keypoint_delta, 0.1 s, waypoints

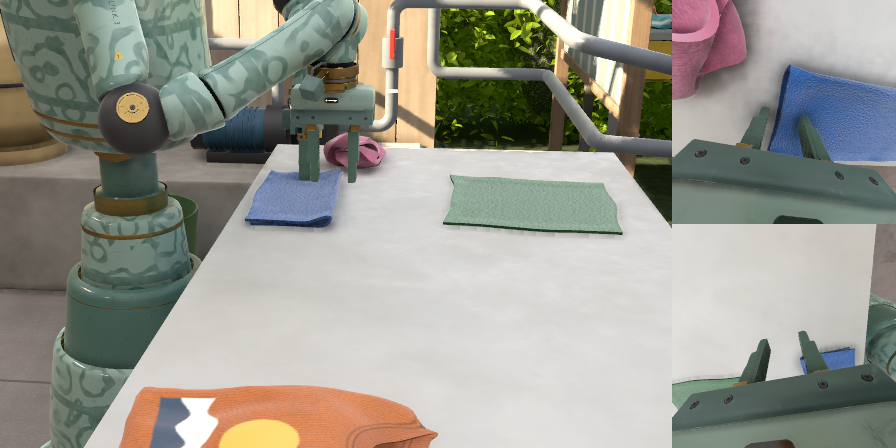R -3 347 1217, 1 100 -1, -99 1 10, 41. L -53 453 1594, -2 99 -13, -10 -13 -99, 42. Base. Camera 1269, 0 33 94, 100 0 0

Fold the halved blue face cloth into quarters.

R500500500500500500500500500 L498503498503501500502501500 B500500500
